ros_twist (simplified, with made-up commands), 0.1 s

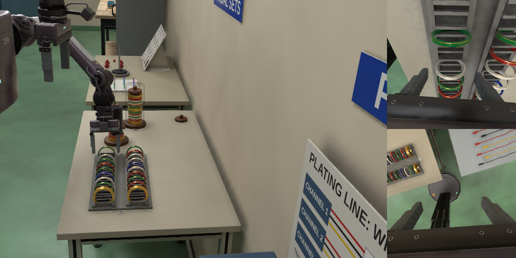R 348 -141 548, 0 0 -100, 0 -100 0, 110. L 333 376 80, 10 -32 -94, 99 15 5, 86. Base. Camera 736 -1193 858, -4 92 -39, 100 6 5

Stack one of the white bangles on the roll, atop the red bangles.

right_twist: {linear: {x: 0.000, y: 0.000, z: 0.000}, angular: {x: 0.00, y: 0.00, z: 0.00}}
right_gripper: {position: 0.110}
left_twist: {linear: {x: 0.002, y: -0.013, z: -0.089}, angular: {x: -0.25, y: 0.15, z: 0.19}}
left_gripper: {position: 0.086}
cmd_vel: {linear: {x: 0.000, y: 0.000}, angular: {z: 0.00}}
